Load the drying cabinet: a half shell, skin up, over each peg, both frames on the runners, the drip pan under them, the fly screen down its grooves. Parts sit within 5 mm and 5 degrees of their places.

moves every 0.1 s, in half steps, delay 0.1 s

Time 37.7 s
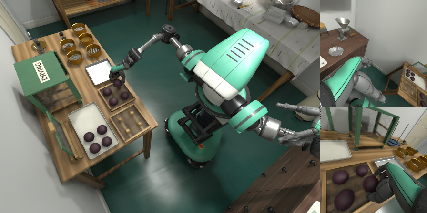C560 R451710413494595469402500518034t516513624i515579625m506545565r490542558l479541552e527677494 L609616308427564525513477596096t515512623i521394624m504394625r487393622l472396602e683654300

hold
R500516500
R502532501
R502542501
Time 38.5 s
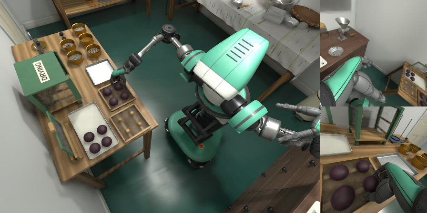C560 R451718413494595469402500518034t516513624i515579625m506545565r490542558l479541552e528677494 L609616308427564525513477596096t515512623i521394624m504394625r487393622l472396602e683654300

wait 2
Rt500504500i500496500
Rt501500500i500499500
Rt500499500i500501500
Rt500498500i500502500
hold
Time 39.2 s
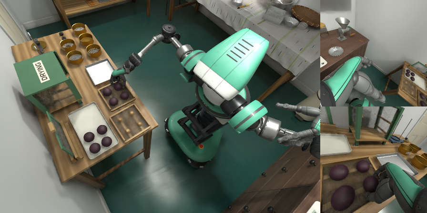C560 R451718413494595469402500518036t516511624i515580625m506545565r490542558l479541552e528677494 L609616308427564525513477596096t515512623i521394624m504394625r487393622l472396602e683654300

hold
R500486500i500501500m500499504r500500502l500499502
R500466500t499500500i500501500m500500506r500500504l501498503
R501446492m500499507r500499503l500499505
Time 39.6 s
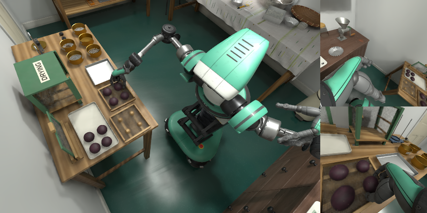C560 R451717413494595469402500518037t516511624i515581625m507544566r490541559l479540553e528677494 L609616308427564525513477596096t515512623i521394624m504394625r487393622l472396602e683654300

R499438477m500500505l500499504
R496448448t500501500m500499504r499500502l500500503
R494472418r500500502
R493494396r500500502l500500502
